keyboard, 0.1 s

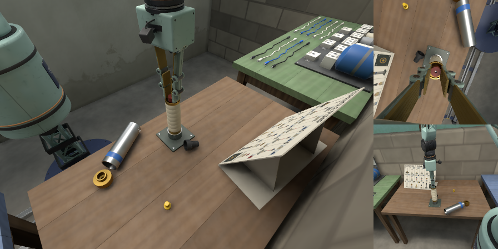R -51 354 461, 0 100 -1, -77 0 64, 26. Camera 584, 0 74 67, 100 0 0

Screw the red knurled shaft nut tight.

> e9 x9
